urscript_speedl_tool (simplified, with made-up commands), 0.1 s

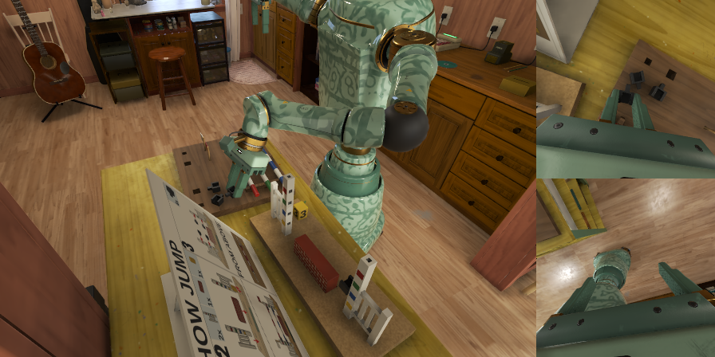R -30 273 1148, 0 100 0, -32 0 95, 110. L -88 505 545, -34 90 -26, -61 0 79, 23. Base. Camera 559, 0 65 76, 100 1 0

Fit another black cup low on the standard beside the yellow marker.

right: speedl(in_tool([0.000, 0.000, 0.000, 0.00, 0.00, 0.00]), a=5)
right: rq_move(0)
left: speedl(in_tool([0.137, -0.087, -0.068, -0.22, 0.00, 0.50]), a=5)
left: rq_move(252)
set_base([0.000, 0.000, 0.00])
